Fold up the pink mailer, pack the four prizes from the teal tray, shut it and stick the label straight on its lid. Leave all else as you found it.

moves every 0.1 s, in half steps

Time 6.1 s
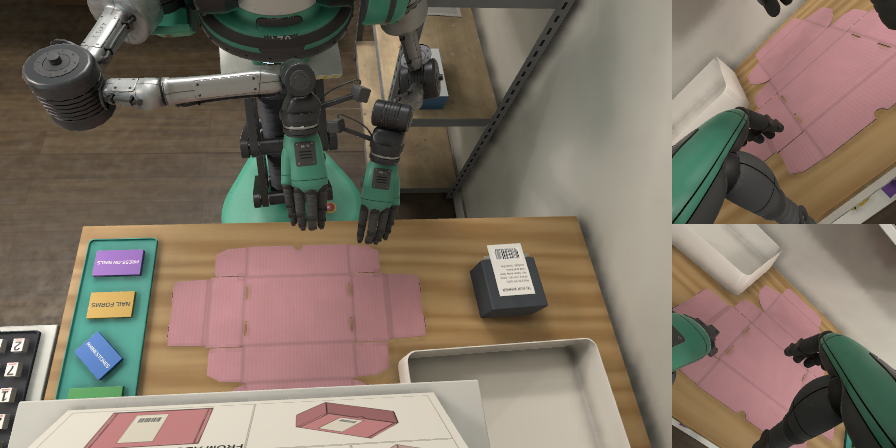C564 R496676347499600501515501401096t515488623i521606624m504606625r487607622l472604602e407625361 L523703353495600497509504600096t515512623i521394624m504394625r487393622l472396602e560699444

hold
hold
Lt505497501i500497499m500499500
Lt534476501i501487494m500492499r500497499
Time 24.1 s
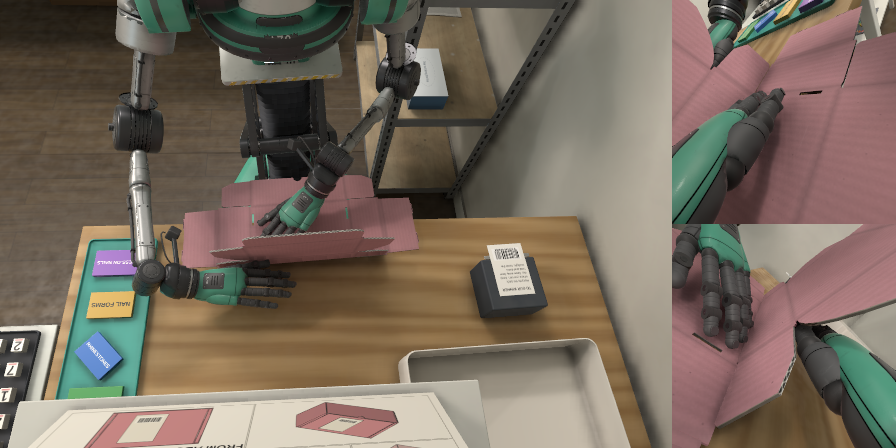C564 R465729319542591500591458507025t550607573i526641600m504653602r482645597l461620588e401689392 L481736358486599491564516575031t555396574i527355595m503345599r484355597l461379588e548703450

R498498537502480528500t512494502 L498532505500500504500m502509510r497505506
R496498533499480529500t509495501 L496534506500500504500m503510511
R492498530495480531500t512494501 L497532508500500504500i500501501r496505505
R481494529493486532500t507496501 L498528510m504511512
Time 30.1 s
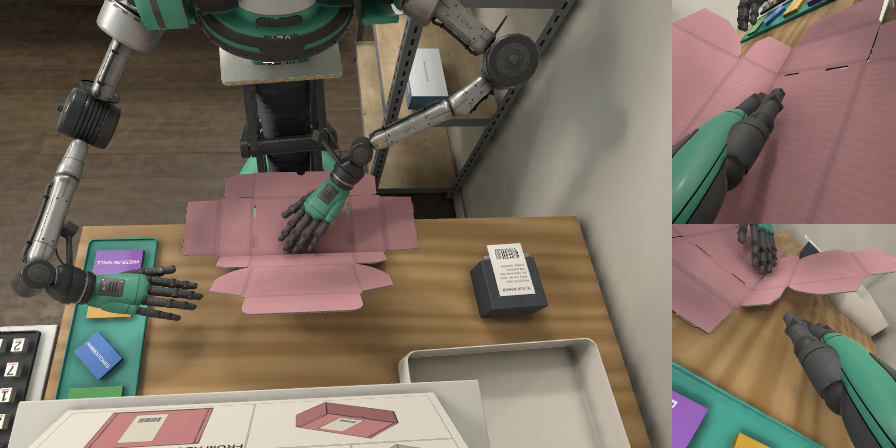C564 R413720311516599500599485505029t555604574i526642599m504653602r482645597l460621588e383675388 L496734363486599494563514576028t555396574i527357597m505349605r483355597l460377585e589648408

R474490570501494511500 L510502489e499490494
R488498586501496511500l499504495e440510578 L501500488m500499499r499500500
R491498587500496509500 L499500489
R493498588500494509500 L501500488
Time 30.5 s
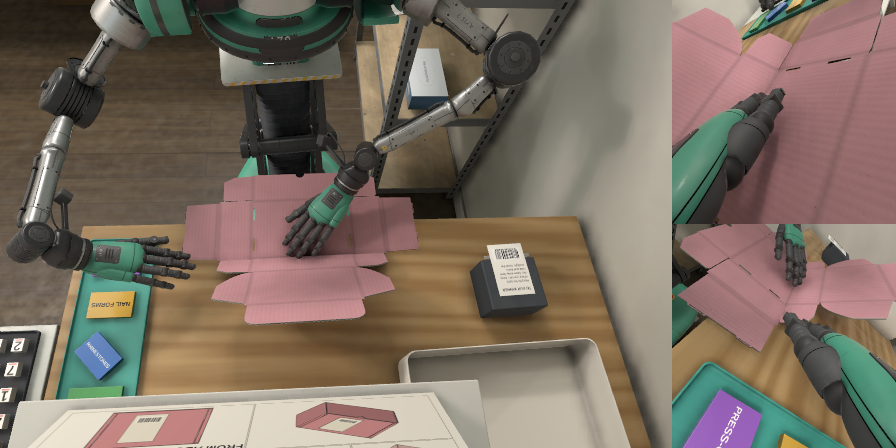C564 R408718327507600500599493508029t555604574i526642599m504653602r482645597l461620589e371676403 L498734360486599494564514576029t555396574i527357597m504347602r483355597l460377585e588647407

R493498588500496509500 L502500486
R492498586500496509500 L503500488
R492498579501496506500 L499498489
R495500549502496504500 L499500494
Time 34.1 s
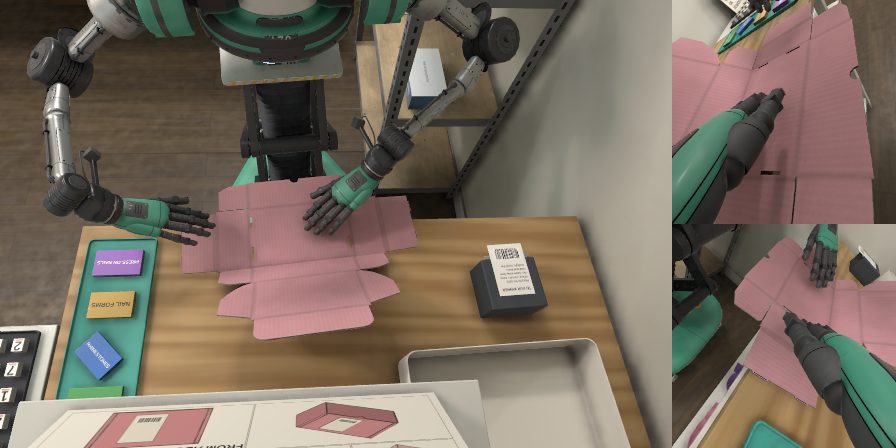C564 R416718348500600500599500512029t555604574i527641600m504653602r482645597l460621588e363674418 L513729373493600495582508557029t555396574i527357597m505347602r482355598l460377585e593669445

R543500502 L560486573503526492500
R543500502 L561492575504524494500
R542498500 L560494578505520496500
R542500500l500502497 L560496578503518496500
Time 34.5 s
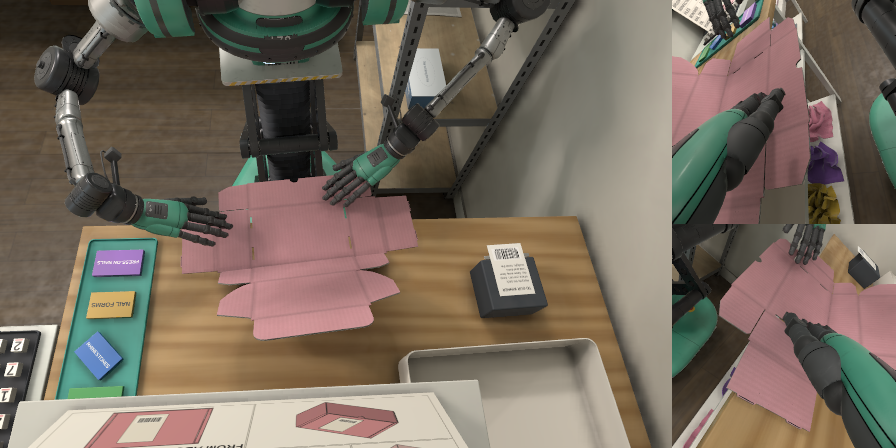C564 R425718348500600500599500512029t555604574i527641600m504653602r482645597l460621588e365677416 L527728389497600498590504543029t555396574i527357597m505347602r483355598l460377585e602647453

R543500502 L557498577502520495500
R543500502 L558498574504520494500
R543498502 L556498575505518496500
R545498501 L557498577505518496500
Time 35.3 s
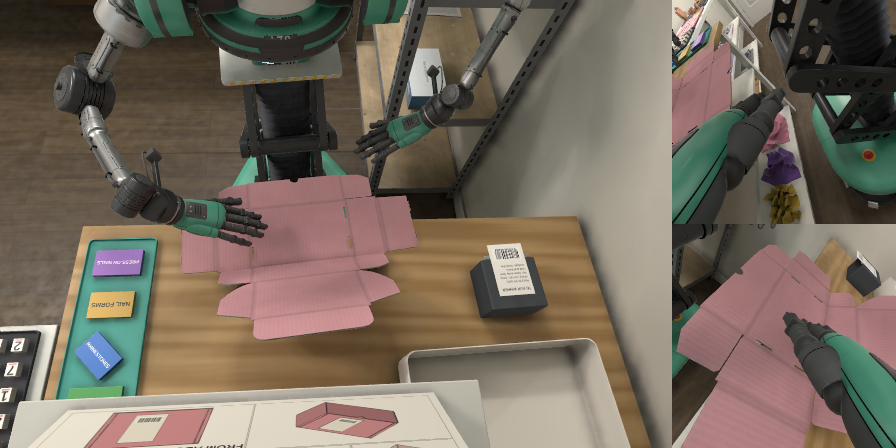C564 R444718349500600500599500512029t555604574i527642600m504653602r482645597l461620588e373683409 L548732419494599509597503524029t555396574i527357597m505347602r483355598l460377585e601617460

R544498499500502500500 L493570523533488531500
R544500499 L481572516536482534500
R542500500 L472564511534478533500
R541500502 L457542498531472527500
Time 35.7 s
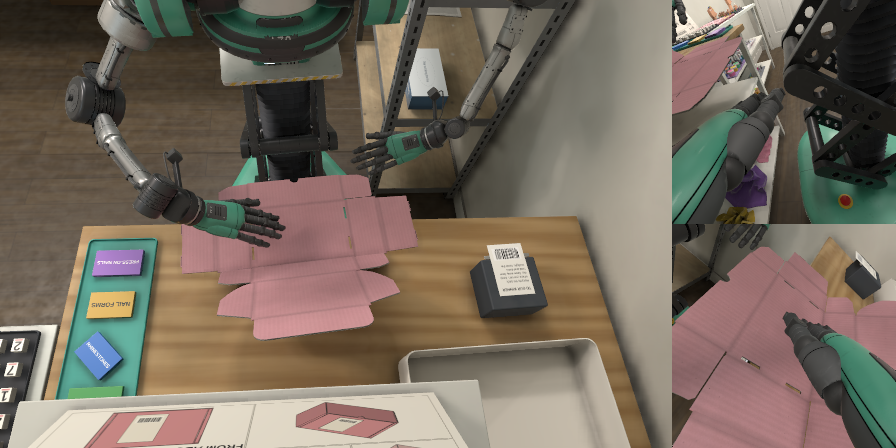C564 R454718348500600500599500511029t555604574i527642599m504653602r482645597l461620588e378685406 L542746423467590530589519540029t555396574i527357597m505347602r483355598l460377585e603638457

R543498502 L445520487529464519500
R543498502 L436506478527458514500
R543500502 L432498473526456512500
R543500502 L427492469524456513500
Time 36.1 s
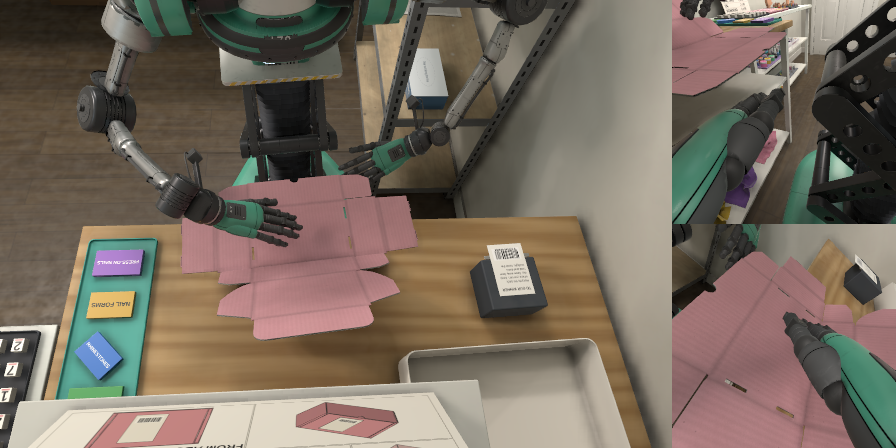C564 R463718349500600500599500511029t555604574i527642599m504653602r482645597l461621588e384688402 L527747418448578535570516569029t555396574i527357597m505347602r483355598l460377585e602648455

R542498500 L425490465523456511500
R543500502 L422490462525456510500
R540500501 L426488462523460511500e486540509
R525498501 L455492475512474507500e490528511
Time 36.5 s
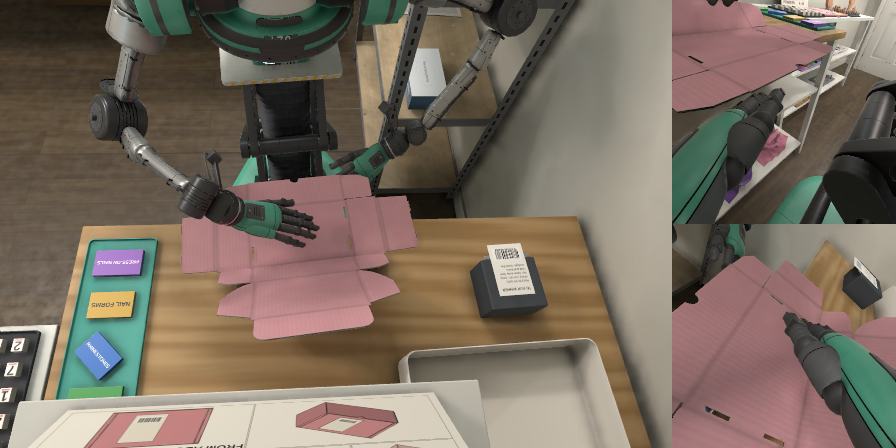C564 R472718349500600500599500511029t555604574i527642599m504653602r482645597l461621588e390689399 L511744410432567529545506589029t555396574i527357597m505347602r483355598l460377585e599655456

L485496492504490503500e495512507
R500500500
hold
Ri499500500l499503497
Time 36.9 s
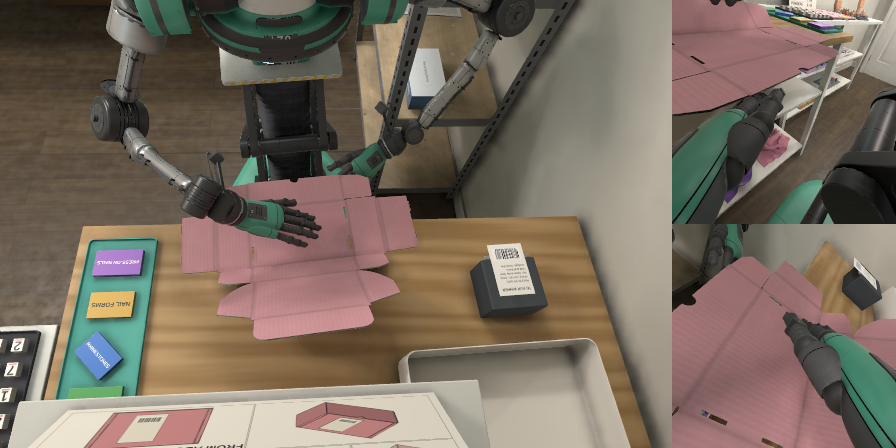C564 R472718349500600500599500511029t555604574i527642599m504653602r482645597l461621588e391689399 L510744410431567528543506590029t555396574i527357597m505347602r483355598l460377585e599656457

Rt511492505i499495505m500498503r500500501
Rt523467521i497485514m500487511r501495506l500501499
Rt514438538i496479516m500471519r503487512l504495506
Rt480415545i496472517m500464519r504472520l507491510
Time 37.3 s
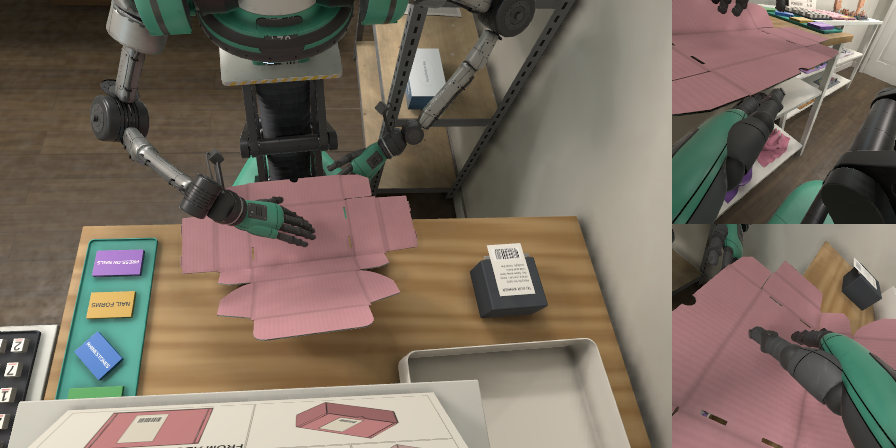C564 R472718349500600500599500511050t576561603i523621617m504633618r484636606l462620589e391689399 L510744410431567528543506590029t555396574i527357597m505347602r483355598l460377585e599656457

Rt442414530m500468512r504475516l510485514
Rt446443513m500480505l507489509
Rt466470499r501487505
Rt487489497m500497500l502496503
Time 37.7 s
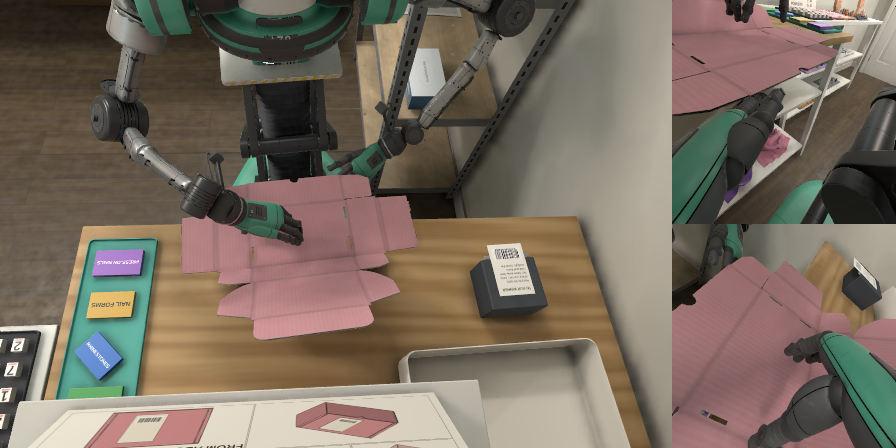C564 R472718349500600500599500511096t519490624i521606624m504607626r487611620l470607600e391689399 L510744410431567528543506590029t555396574i527357597m505347602r483355598l460377585e599656457

R504502500
R532516502
R556532506 L499498498
R545536505
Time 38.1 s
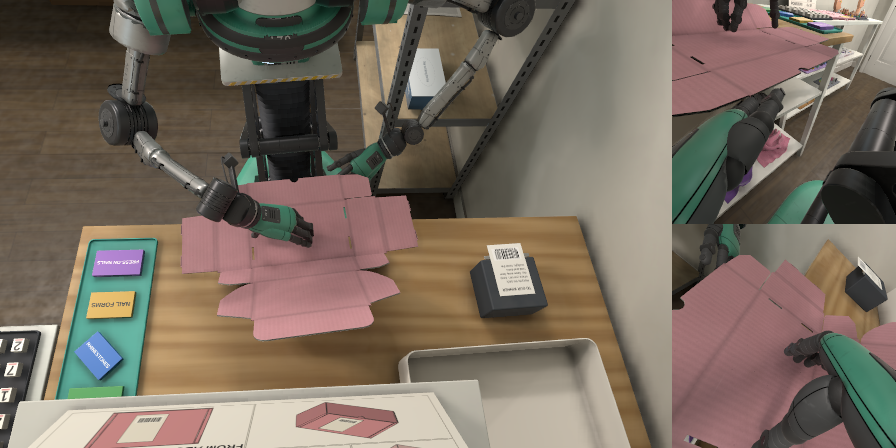C564 R480723350500600500599500511096t515488623i521606624m504606625r487607621l472605602e395691398 L510744410431567528543506590029t555396574i527357597m505347602r483355598l460377585e599656457

R516534501 L499498498
R501530502 L499498498e497504508
R498524501 L497494499e498502510
R496522502 L500476504e504484509
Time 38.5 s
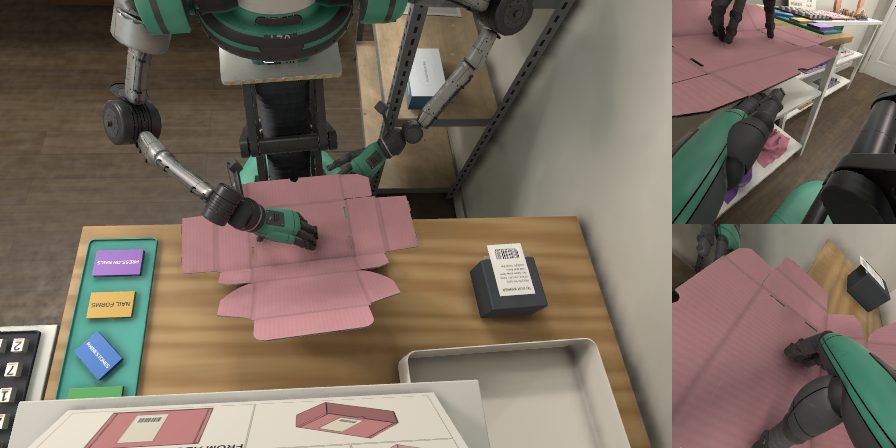C564 R481726349502600499599498511096t515488623i521606624m504606624r487607621l472605602e397692399 L510743410431567528543506590029t555396574i526357597m505347602r483355598l460377585e599657458

L500458504e511466508
L503452501497506504500e511466504
L504450494495512507500i501499498
L507452488491516509500
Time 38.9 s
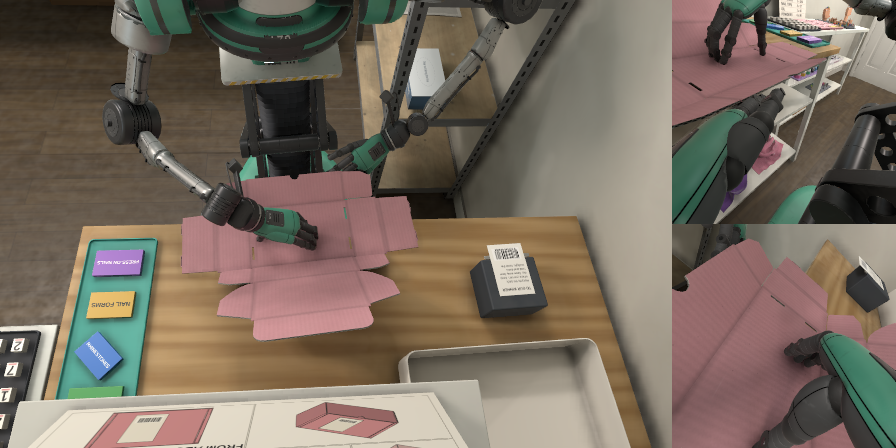C564 R481726349503600499599497511096t515487623i521606624m504606624r487607621l472605602e396692399 L510733410431566531548510587028t555396574i525359600m505347602r483355598l460377585e601650458

Rm500501502 L508456480490518511500i502497496
Rt500501500 L501458479493520512500
L497456479492518511500i502497497
Rm500501502 L492456479491516509500i500499500
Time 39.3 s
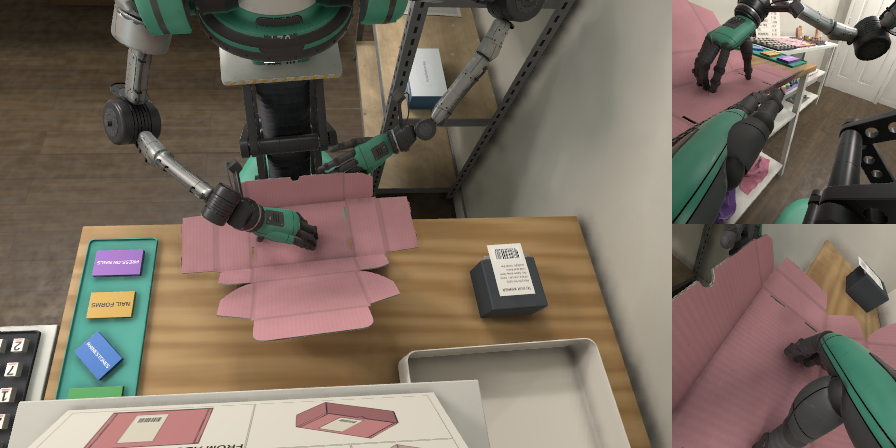C564 R481726349503600499599497511096t515487623i521606624m504606625r487607621l472605602e396692399 L510724407431562536558519579029t555396574i528355595m503349604r483355598l460377585e601649457

L491458478492516506500i499501501m502497497
L491464471486518489500m502497496
L491472462480520472500m501498498r500498498
L493480459476520460500m499500500r500498498
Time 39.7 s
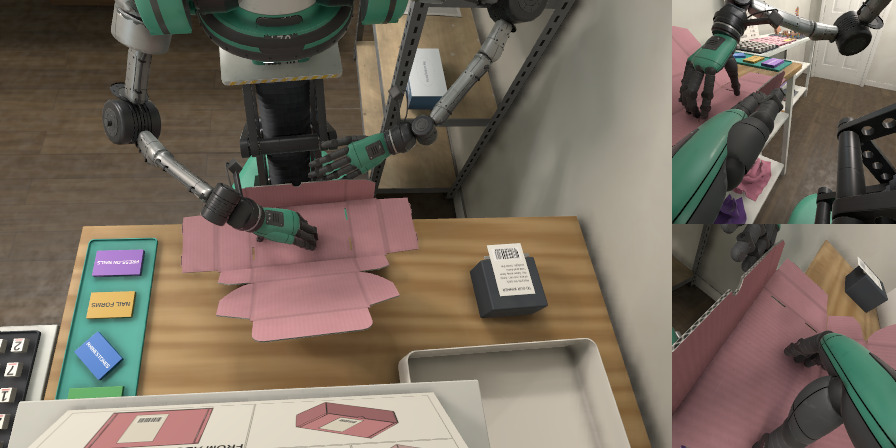C564 R481726349503600499599497510096t515488623i521606624m503607625r487607621l472605602e396692399 L509718402444574539571518568030t555396574i527357596m505345601r482355597l460380588e602648454

L497486457475520457500m499501501
Rt500501500 L507496454472520456500
R499520503m501500501 L519504451472522456500l499496496
Rt500502500 L528508451473524458500r500501500l498496495
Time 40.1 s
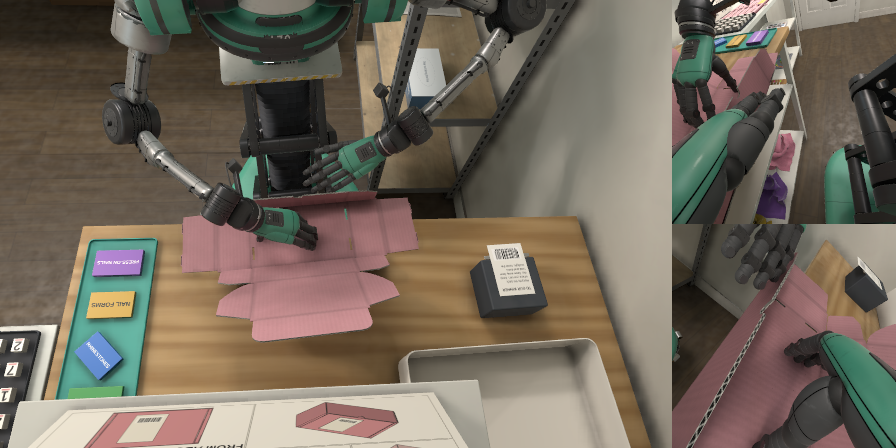C564 R481726349503600499599497510096t515488622i521606624m503607625r487607621l472605602e396692399 L512718394477593529585504552029t555396574i527357596m504347602r482355597l463379588e601652449

Rm502500501 L533510449475524461500
Rt500503501 L534514450478524464500l496498497
Rt501504501 L529516455481520469500l495497495
L520518468489512481500
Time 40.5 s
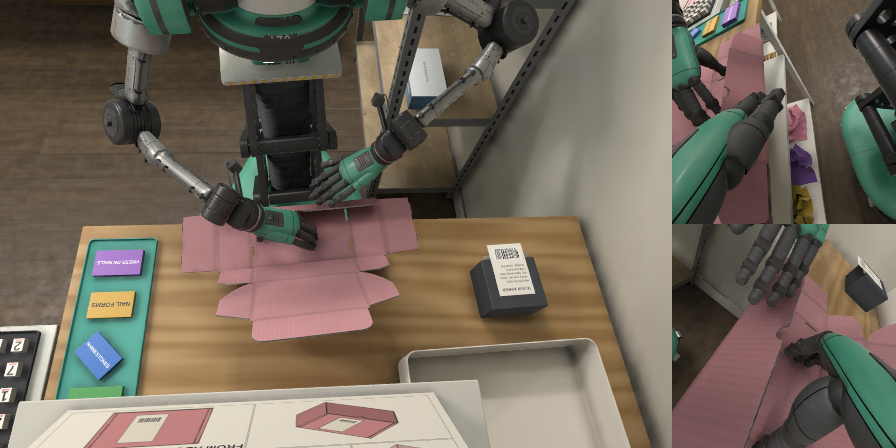C564 R481726349503600499599497510096t515488622i521606624m504607625r487607621l472605602e396692399 L519721385504599515592490537029t555396574i527357596m504347602r482356597l463377586e599658442

Rm502499501 L510520484495504494500l494497495
L502510504494502505500l494498496
L494500520490502511500
L491502531488504512500l495499496
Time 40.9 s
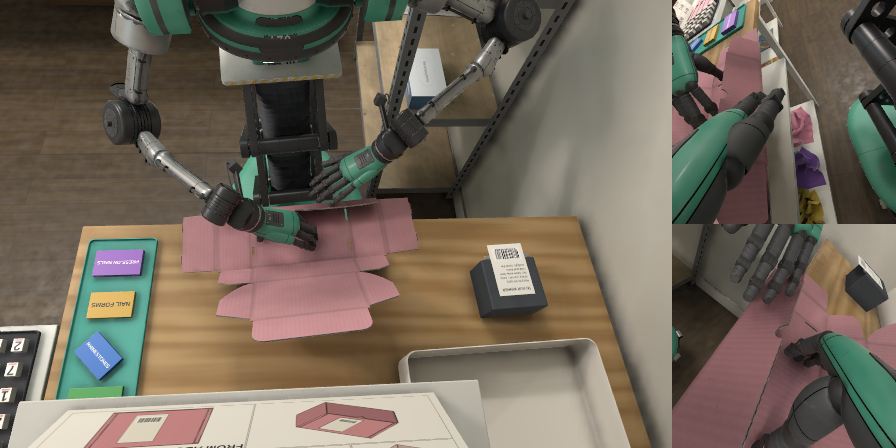C564 R481726349503600499599497510096t516489623i521606624m504607625r487607621l472605602e396692399 L518723387500600509593497535029t555396574i527357596m504347602r482356597l459377584e599656445

Rt500504501 L489510537487506511500l497499496
Rm501498502 L492518535489506510500l498498496
L496522529491506509500l499499497
L497524526491508509500l500498496
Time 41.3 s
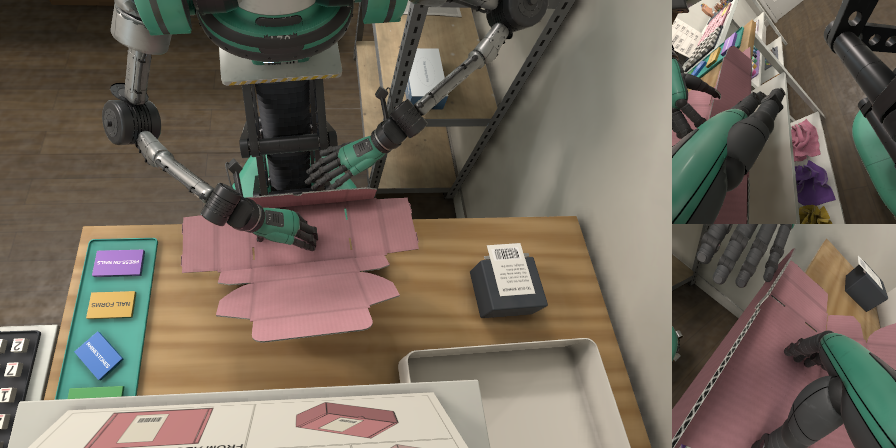C564 R481726349503600499599497510096t516489623i521606624m504607625r487607621l472605602e396692399 L516726394493600500595507530029t555396574i527357596m504347602r482356597l457376584e601650450

Rt499504500 L498522523493508508500l500498495
L500514513495504504500l501497494
Rm502497501 Ll501497495
Rt499504501 Ll501498496
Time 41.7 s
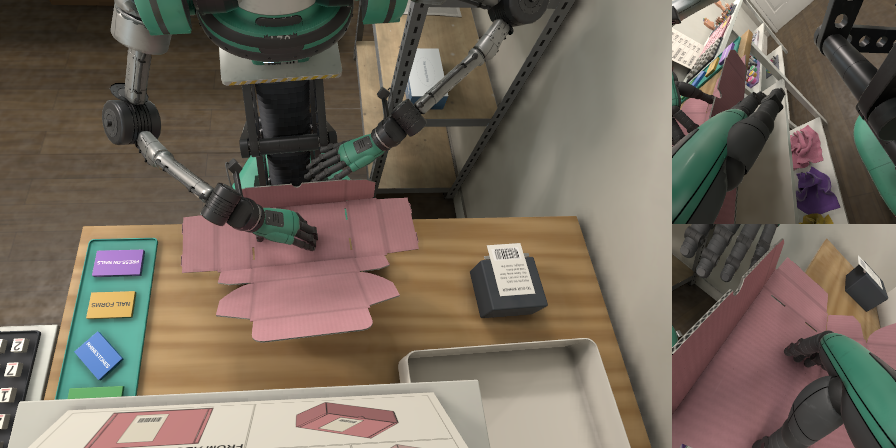C564 R481726349503600499599497510096t515489622i521606624m504607625r487607621l472605602e396692399 L516729397490599497596510528029t555396574i527357596m504347602r482356597l459375582e602648452

Rt499503501 Ll500499496
Ll500498496
Ll500498495
Rm502497502 L501500497l499498495
Ll499498495
Ll499498494
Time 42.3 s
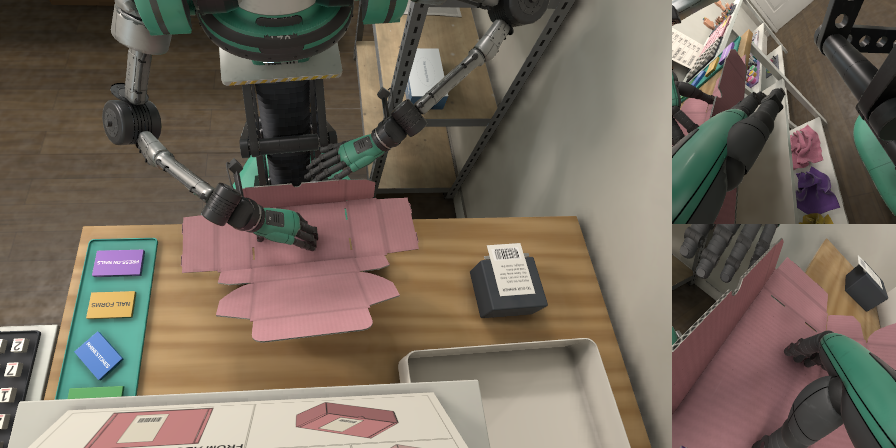C564 R481726349503600499599497510096t515489622i521606624m504607625r487607621l472605602e396692399 L516729396490599497596510528029t555396574i527357596m504347602r482356597l460374582e602649452

L501500497
Ll498497493
Ll499499496
Ll499500499
Ll499501501
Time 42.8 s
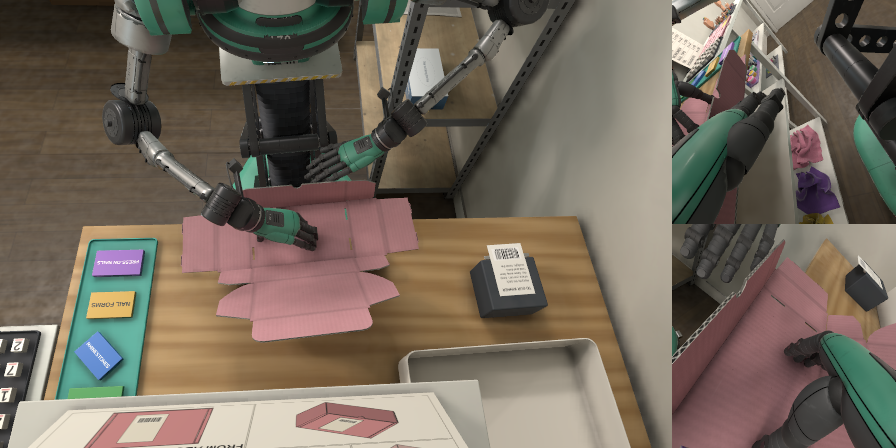C564 R481726349503600499599497510096t515489623i521606624m504607625r487607621l472605602e396692399 L516729396490599497596510528029t555396574i527357596m504347602r482356597l459373576e602649452

Rm502497502 Ll499501502
Ll499501503
Ll499502503
Ll500502503
Rm502496502 Ll500502503
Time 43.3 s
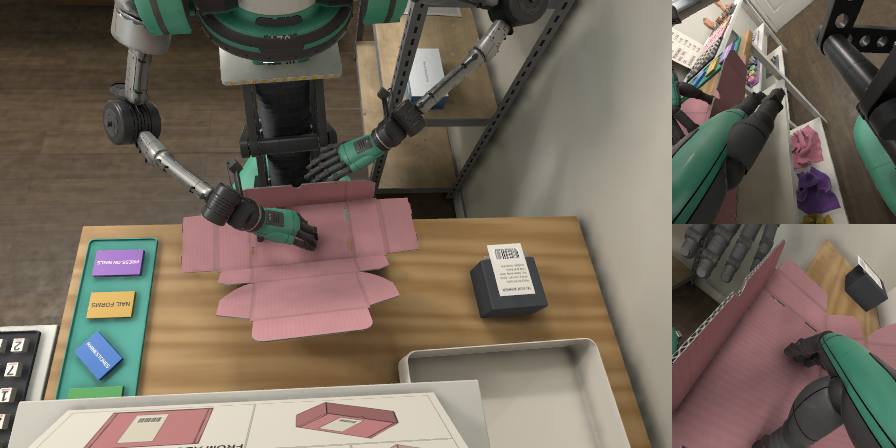C564 R481726349503600499599497510096t515489623i521606624m504607625r487607621l472605602e396692399 L516728396490599497596510528029t555396574i527357596m504347602r482356597l459375580e602649452

Ll500502503
Ll500501503
Ll500501503
hold
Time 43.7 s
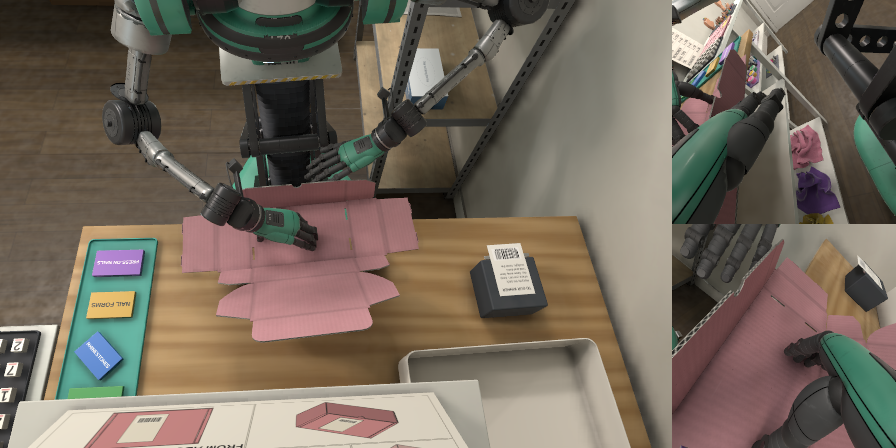C564 R481726349503600499599497510096t515489623i521606624m504607625r487607621l472605602e396692399 L516728396490599497596510528029t555396574i527357596m504347602r482356597l459376583e602649452

Ll501502503
Ll501502503
hold
Ll500501501
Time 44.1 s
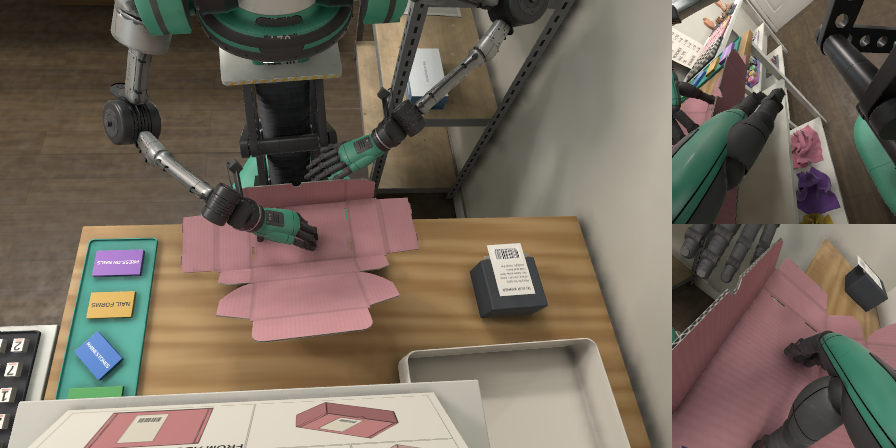C564 R481726349503600499599497510096t515489623i521606624m504607625r487607621l472605602e396692399 L516728396490599497596510528029t555396574i527357596m504347602r482356597l460378586e602649452

Ll500503503
hold
Ll500501500
hold
Ll500498498
Ll499497496
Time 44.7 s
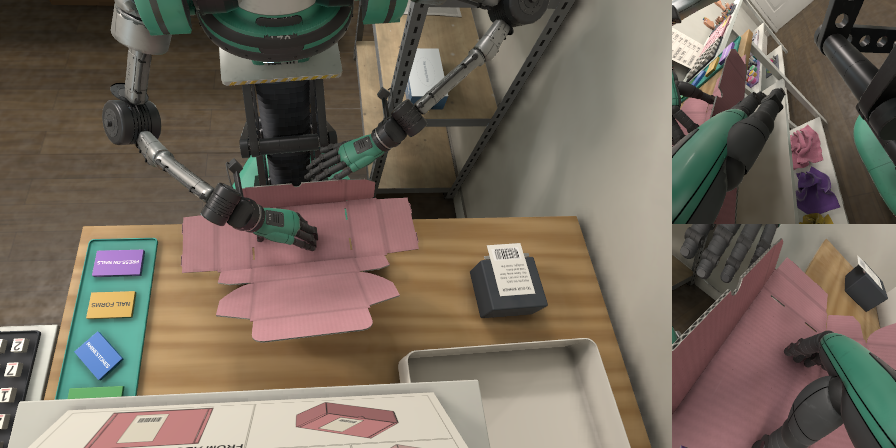C564 R481726349503600499599497510096t515489623i521606624m504607625r487607621l472605602e396692399 L516729396490599497596510528029t555396574i527357596m504347602r482356597l461380588e602649452

Ll499497497
hold
hold
Ll499499499
R497516504 L508500498
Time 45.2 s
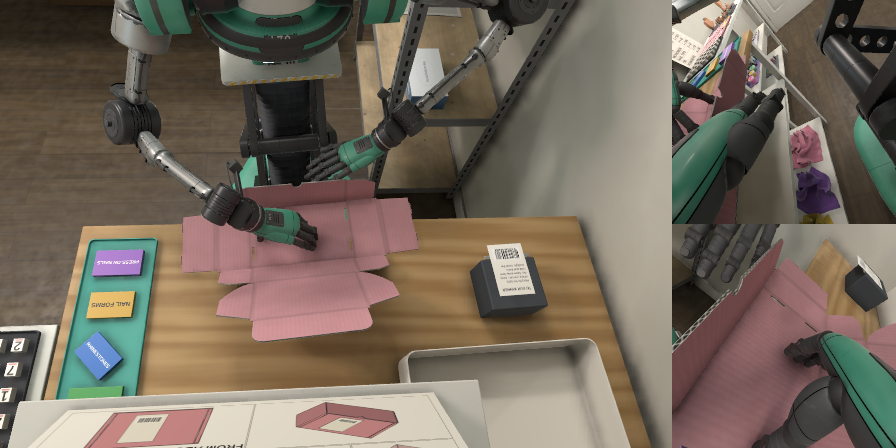C564 R481726349503600499599497510096t515489623i521606624m504607625r487607621l472605602e396692399 L516728396490599497596510528029t555396574i527357596m504347602r482356597l460376584e602649452

R498494505 L542502504501502502500
R499466507503504507500m502495502 L579504511500504504500
R501432511511524508500t500499500e505496493 L598504515499502507500l500501501
R499418521517544507500t500497500m499502499 L601506516499502507500
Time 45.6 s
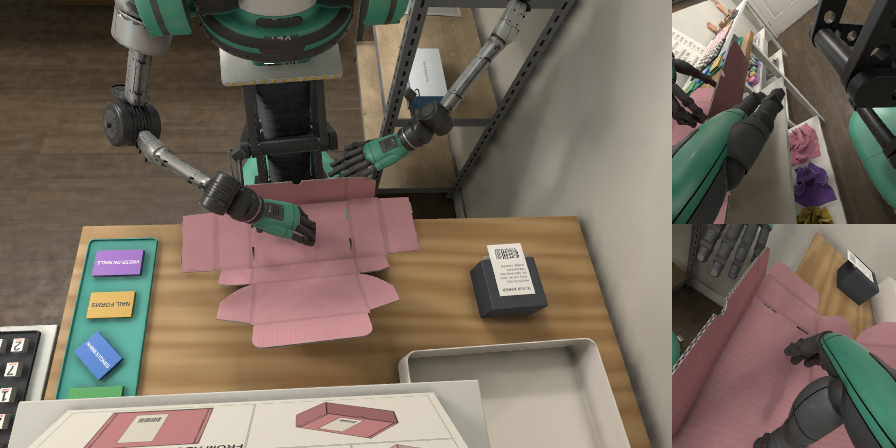C564 R481716351499600505600501498096t514491623i521606624m506602627r487607621l472605602e397692398 L533729399487599497596514526029t555396574i527357596m504347602r482356597l460376584e603636455

R500434531520556508500t501496500m498504498 L600506514498504505500
R498458537522562509500 L590504512498504505500
R496482542524564508500 L556500506497502504500
R494498547524564508500 L519500502
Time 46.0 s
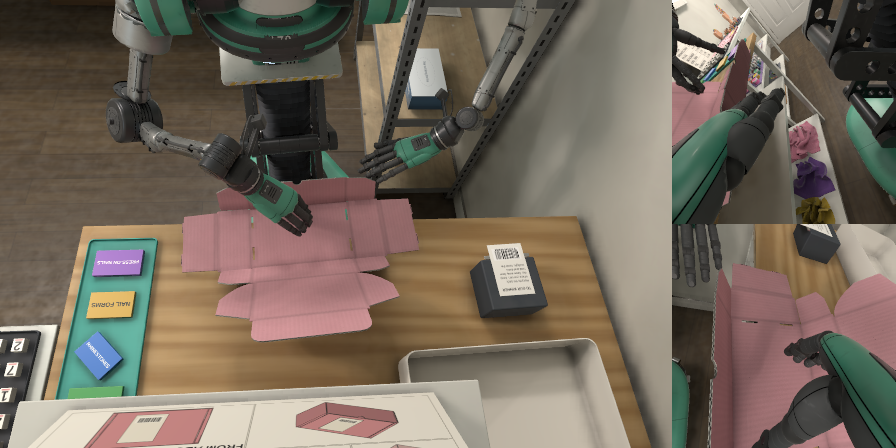C564 R480709360499598522588511454096t515487623i521606624m504606625r487607621l472605602e396694402 L548730400483598495595518524029t555396574i527357596m504347602r482356597l460377585e603627458

R496504551524562508500
R496506551524562508500e514522542
R496508551524564508500
R496512546522560509500
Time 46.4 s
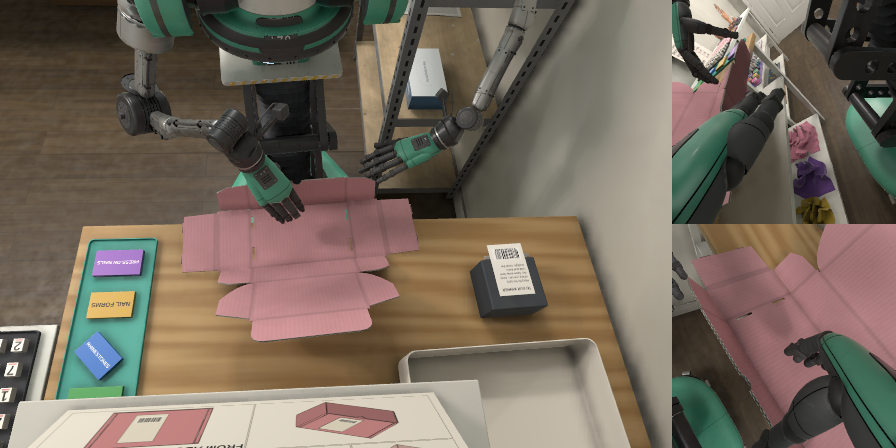C564 R479710372508593537557526422096t515487623i521606624m504606625r487607621l472605602e398698412 L548730400483599495596517524029t555396574i527357596m504347602r482356597l460377585e603627458

R497532526514540506500
R500550504508520503500
R500550482
R502538472
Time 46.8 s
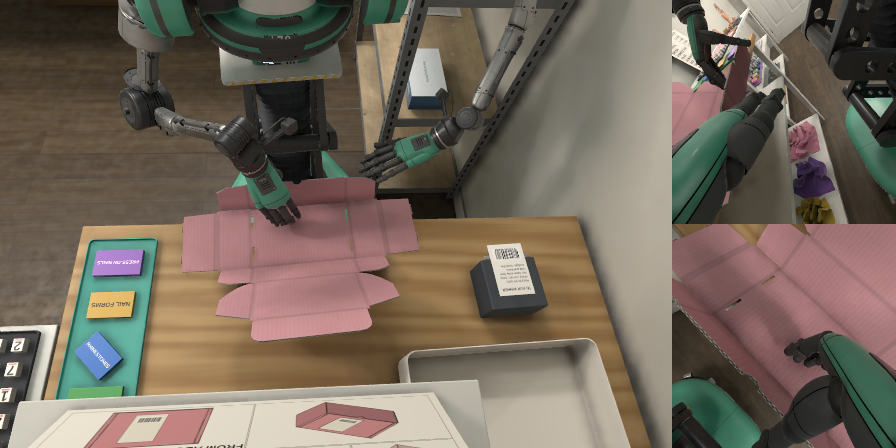C564 R479719372511591541545532417096t515487623i521606624m504606625r487607621l472605602e398700417 L548730400483599495596517524029t555396574i527357596m504347602r482356597l460377585e603627458

R503528479
R500524491500496500500
R491524495503478501500
R483522493505456502500t499501500r499508499
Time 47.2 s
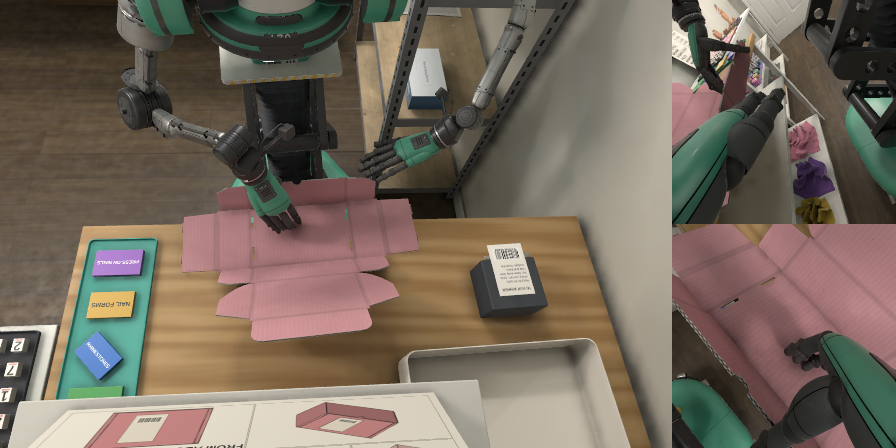C564 R479720369508592539554529421096t517486623i521606624m504604625r489600623l472605602e398699416 L548730401483599495596517524029t555396574i527357596m504347602r482356597l460377585e603627458

R481520487506444504500m499503500r498509498
R480520485508446503500r498512498
R487518491508466503500t497503501m499504500r497515497
R494518496508486503500t497503501m499505500r496516496
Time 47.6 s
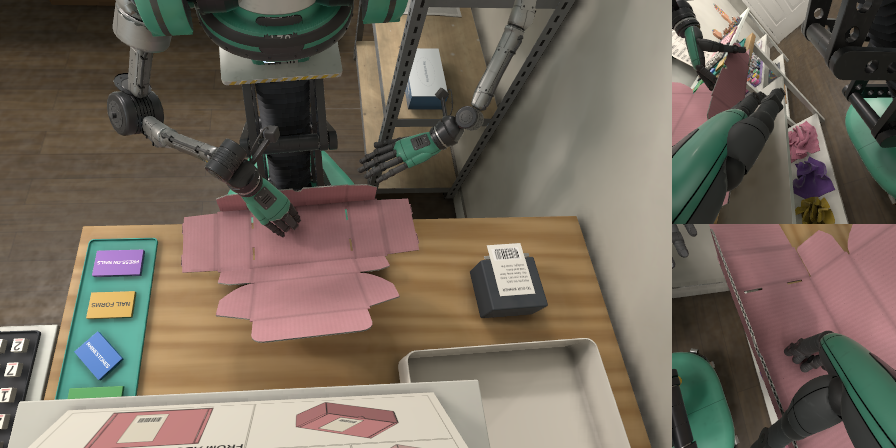C564 R475721367495592538575529440096t516488623i521606624m505604625r490598623l472605602e395696409 L548730401483599495596517524029t555396574i527357596m504347602r482356597l460377585e603627458

Rr495518495
Rt497501500m499505500r495520495
Rm499506500r495520494
Rt498500500r494520494
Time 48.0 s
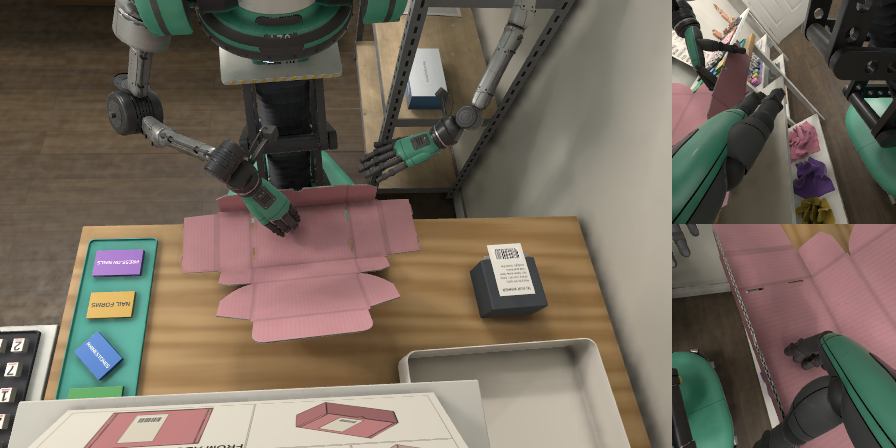C564 R475720367496592538575528440096t514489623i521606624m505606625r489603622l472605602e395696409 L548730401484599495596517524029t555396574i527357596m504347602r482356597l460377585e603627458

Rt499499500m498505500r494520493
Rt500499500r494518494 L503502496
Rr494516494
hold
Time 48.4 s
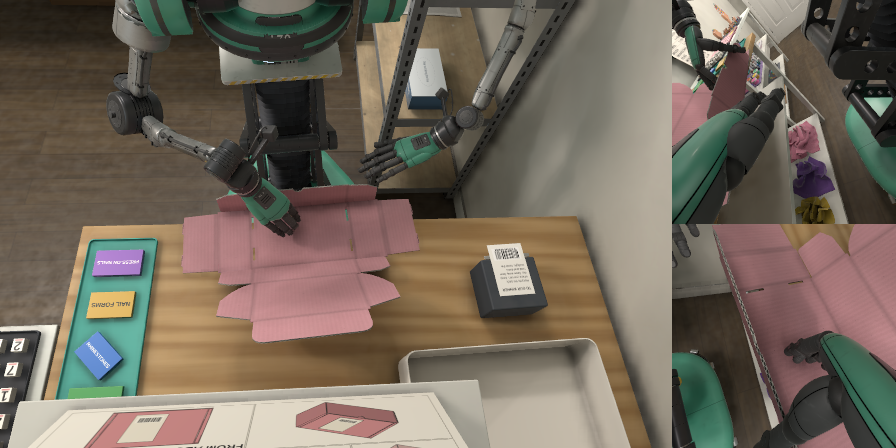C564 R475721367496592538575528440096t514487623i521606624m504605626r486617618l472605602e395696409 L548730401483599495596517524029t555396574i527357596m504347602r482356597l460377585e603627458

Rt500501500m498506499r495507497
Rt500501500
Rm498508499r498500501
Rr499497502 L493506486501500502500
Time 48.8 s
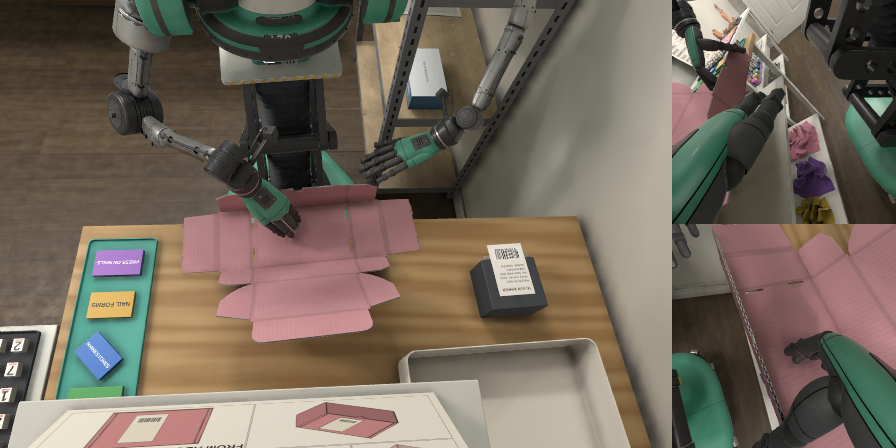C564 R475721367496592538575528440096t515488623i521606624m504604625r485620617l472605602e395696409 L548730400483599495596517524029t555396574i527357596m504347602r482356597l460377585e603627458

Rt500499500m498509499r499495503 L480514463499500507500
Rr500493503 L478518444498500510500
Rm498509499r500490504 L487514435498502510500
Rt500502500m498510499r500489504 L499510434498504510500
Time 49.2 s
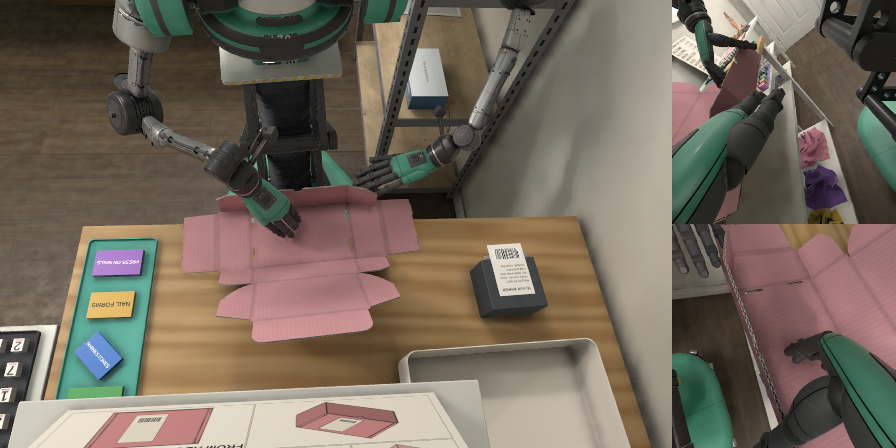C564 R475721366496593538575527440096t515486622i521606624m504604625r486619618l472605602e395696409 L544733389476597494594524522029t555396574i527357596m504347602r482356597l461377585e603639454

Rt500502501r501487505 L512506432499504507500
Rm497511499r501485505 L511504430499506507500
Rt500501500r501483505 L499506429498508510500r499499500
Rm497512498r501482505 L483508428498508510500e481560451
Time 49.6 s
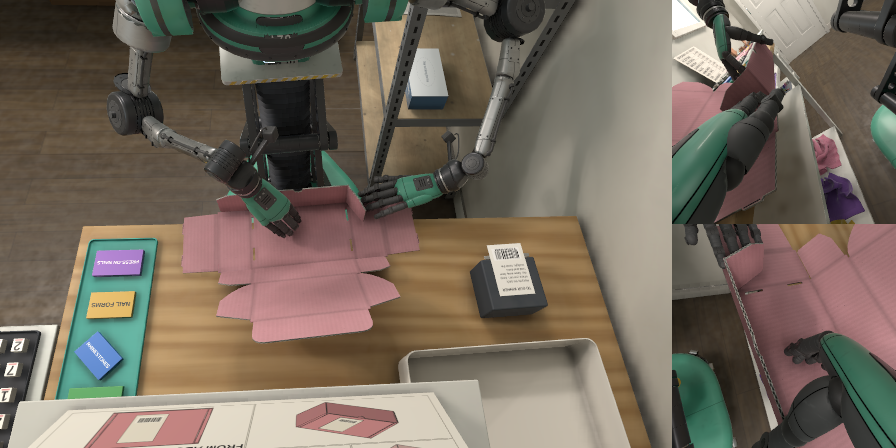C564 R475721366496592538576527440096t515488623i521606624m504604626r487610620l472605602e395696409 L545734374469595494594531516029t555396574i527357596m506347602r483355597l460377585e600653448

Rt500502500r500484504 L469510435499508507500r498500500e477554449
Rt500499500m498512498r500486503 L455510448498508505500r500501501
Rm498513498r499489502 L447510468501510506500
L446510490500510504500m499499499
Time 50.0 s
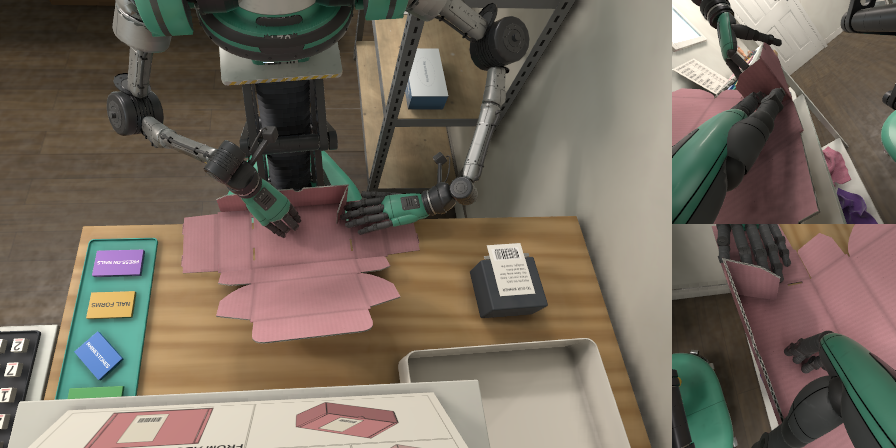C564 R475721366496592538576528441096t516487623i521606624m504605625r487596623l472605602e395696409 L534736365464593497593536509029t555396574i526357596m504347602r482355598l460377585e595664438

Rm498513498r499499500 L454508506499508503500
Rt499501500r500508499 L467508514499504503500
Rm497513498r500511498
L515498504500498500500i501500500
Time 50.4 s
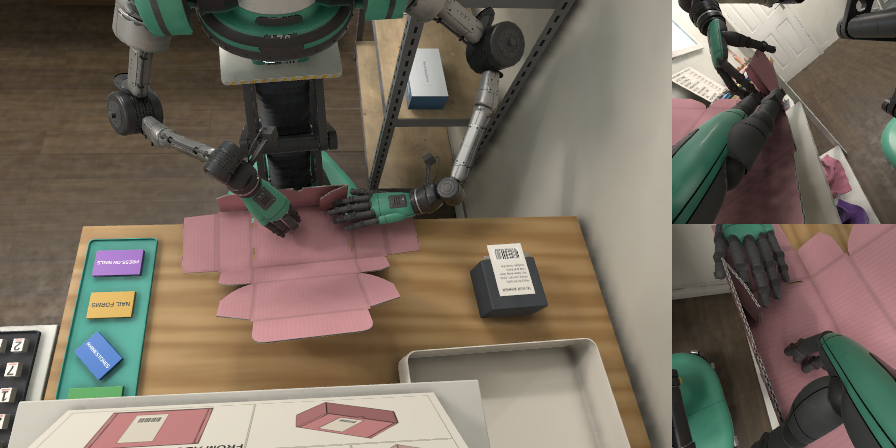C564 R475720367496592538575528440096t516488623i521606624m504606625r488599623l472605602e395696409 L529737368463593497592538507030t555396574i526357596m504346601r482355598l460377585e594666437

Rr500511498 L551492504500492496500i502500501
Rt499501500r500511498 L579488507501490493500
Rr500511497 L590484508501494493500
Rt499501500r499511497 L593482495502496490500
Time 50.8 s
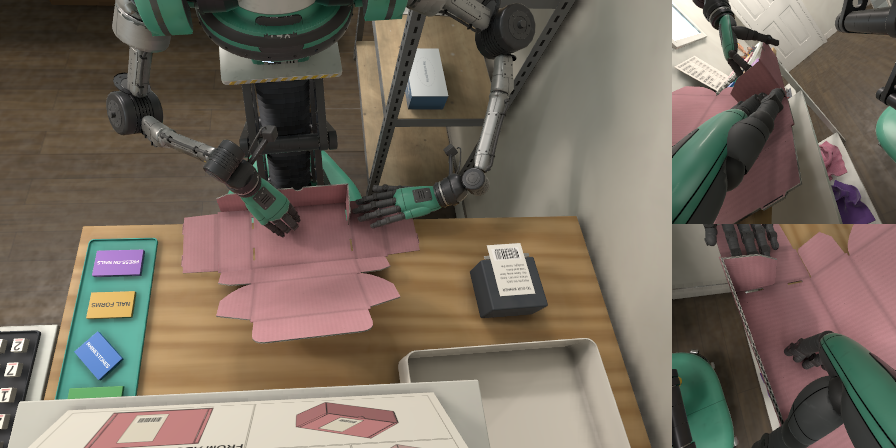C564 R475720367496592538575528440096t515488623i521606624m504607625r489606622l472605602e395696409 L546734369468594495594533512030t555396574i528357597m504346601r482355598l460377585e598660442

Rt499501500r499510497 L593484473504492485500i499500500e512470497
Rt499502500r498506498 L588484453505486482500
Rt500502500m497512497r498504499 L580484441505486482500
Rt500503500r498503499 L561488428505488487500
